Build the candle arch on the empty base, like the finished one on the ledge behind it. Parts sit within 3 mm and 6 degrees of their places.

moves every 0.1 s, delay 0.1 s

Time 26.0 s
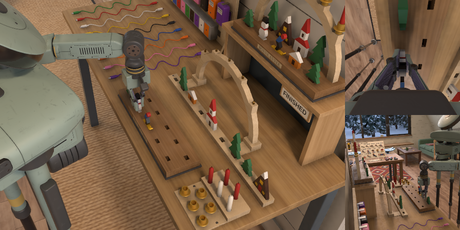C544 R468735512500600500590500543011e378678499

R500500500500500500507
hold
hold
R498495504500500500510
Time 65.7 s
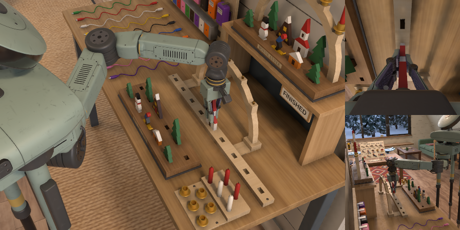C544 R533734496500600499590500543011e443676510

R500480500
R498476499
R487478499
R474483497
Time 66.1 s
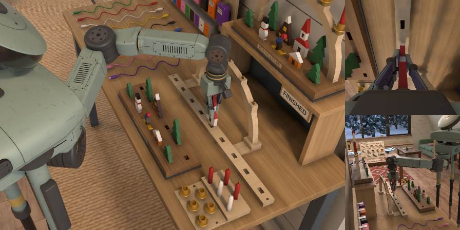C544 R533727496500600499590500543011e443673509

R461489496
R453493494
R450498494
R448501493500500501500
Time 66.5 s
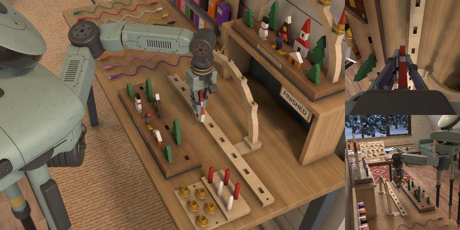C544 R519722494501600500590499543011e430670510

R452505492
R458507492
R469508493
R480508495
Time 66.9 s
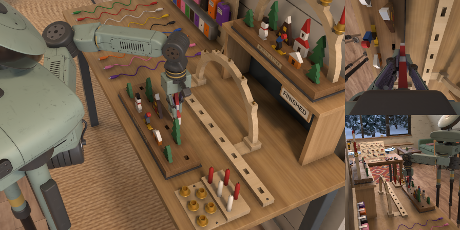C544 R499724491501600501590499543011e411670509

R491505497
hold
hold
R500500500
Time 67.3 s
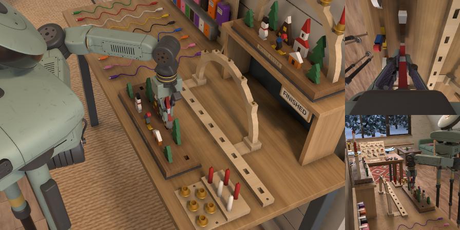C544 R494726490500600500590500543011e406672509

R500501500
R500503500
R500504499
R500505499
R500506500
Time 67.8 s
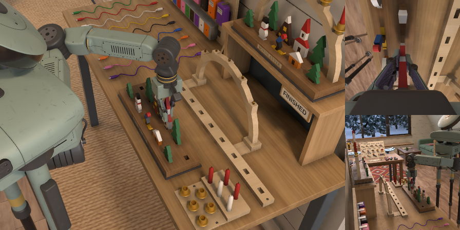C544 R494727489500600500590500543011e406672509

R500506500
R500506500
R500505500
R500505500
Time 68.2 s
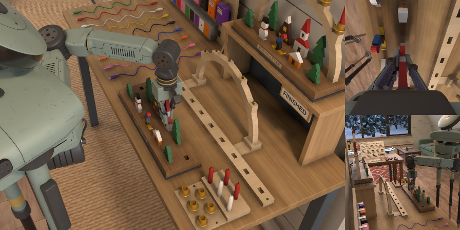C544 R494729489500600500590500543011e406673509

R500503500
hold
hold
R500500500500500500510
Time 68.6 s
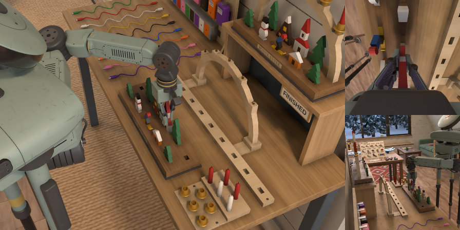C544 R494730489500600500590500543011e406674509

R500500500500500500507
hold
hold
R498495504500500500510
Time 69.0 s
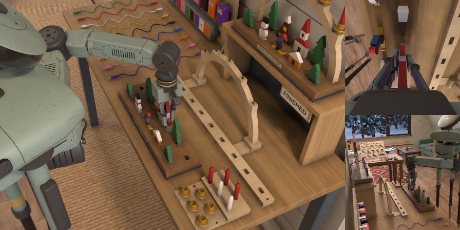C544 R494730489500600500590500543018e406674509

R494485512
R490474519
R488466522
R492462523
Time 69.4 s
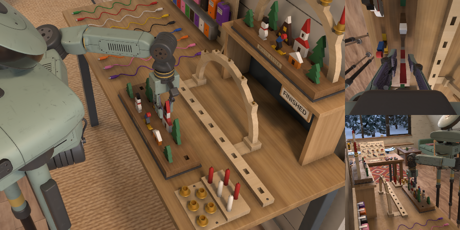C544 R491723495500600500590500543028e403672508

R502461523
R515462523
R528462522
R538464521
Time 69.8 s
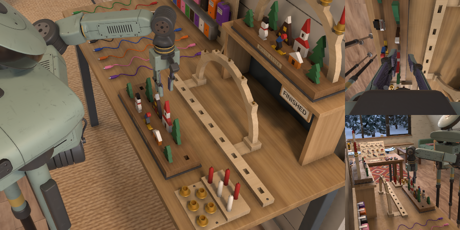C544 R494707504500600499590500543028e403666507

R544468519
R548472517
R552475516
R553479515501500500507
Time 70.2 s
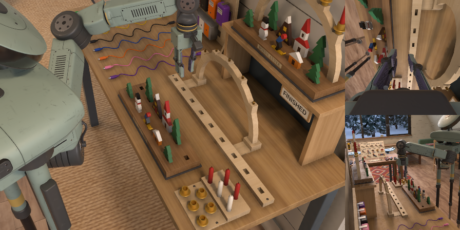C544 R511694512500600499590500543028e422660507

R555481515
R554485513
R551490512
R544494510
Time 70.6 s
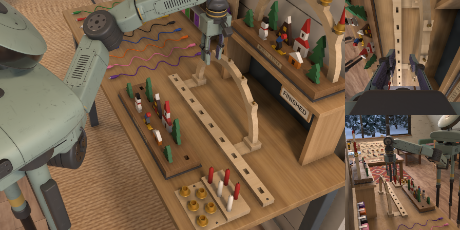C544 R533687517499600499590501543035e447657502

R537498509
R524501506
R512502503
hold
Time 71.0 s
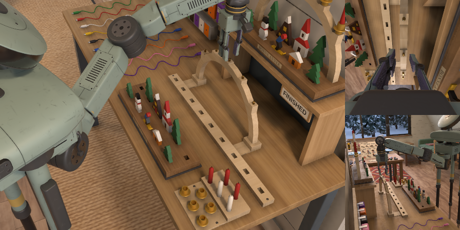C544 R546686520500600499590501543035e465657495

hold
hold
R500509500
R500519500500500500492
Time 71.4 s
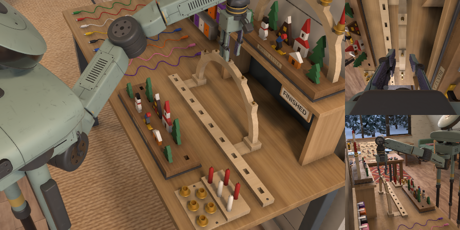C544 R546686521500600500590500543035e466657495

R500527500
R500529500
R500523500
R500516500
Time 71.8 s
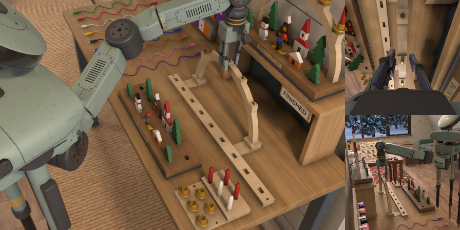C544 R546696520500600500590500543032e463661498

R500508500500500500471
hold
hold
R500500500
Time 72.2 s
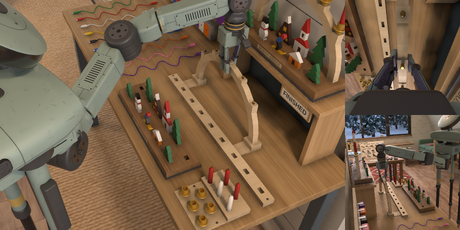C544 R546700521500600500590500543020e462663500

hold
R500499500
R500494500
R500486500
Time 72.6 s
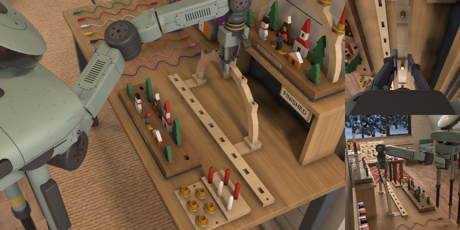C544 R546699521500600500590500543019e462663500

R500477499
R498472498
R489474496
R478478493
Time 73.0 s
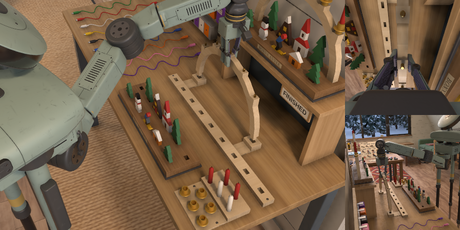C544 R546691520500600500590500543019e463660498

R467485489
R459489485
R452494482
R449497481
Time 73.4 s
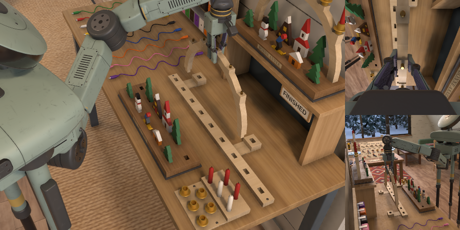C544 R532685515500600501590499543019e450655501

R446501479
R445503479
R447505480
R449506482
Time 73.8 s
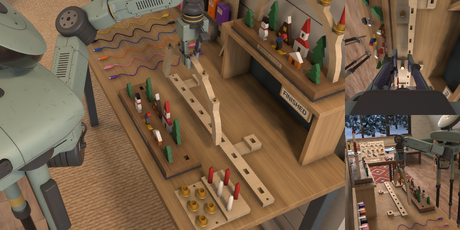C544 R510686507501600501590499543019e427655504

R456508484
R462509486e461505497
R472509489e470505497
R481507493e481505498
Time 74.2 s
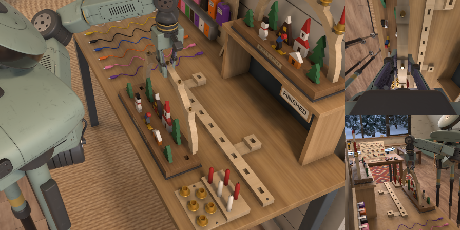C544 R493689501500600501590499543019e409657504

R491504496e491504499
Re497501500
R500500500
hold
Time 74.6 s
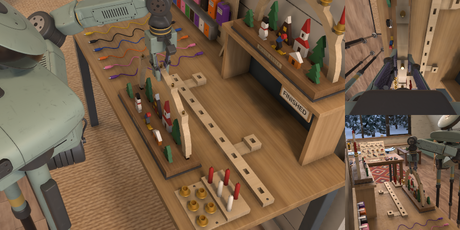C544 R489691499500600500590500543019e404658503

R500500500
hold
R500500500
R500503500
R500505500
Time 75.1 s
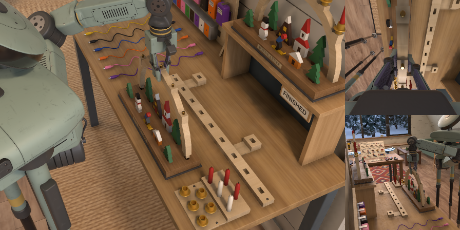C544 R489691499500600500590500543019e404658503

R500506500500500499500
R500505500
R500505500
R500505500
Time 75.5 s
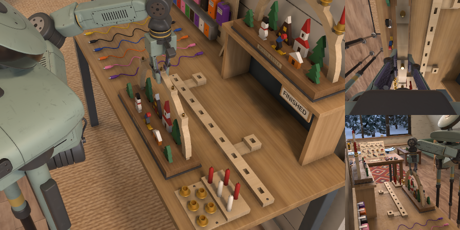C544 R489694499500600500590500543019e403659504

R500506500
R500505500
R500505500
R500504500
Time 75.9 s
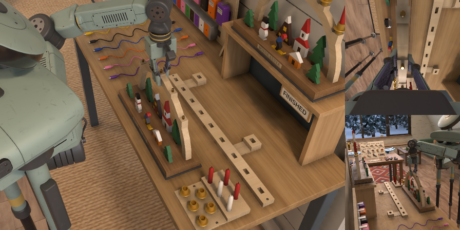C544 R489696499501600500590499543019e403661504

hold
hold
hold
R500500499500500500510
R500500499500500500507
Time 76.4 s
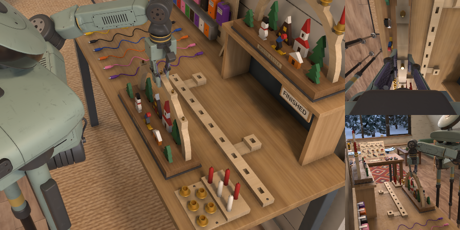C544 R489697499501600500590499543019e402661504

hold
hold
R502495497500500500508
R504487492
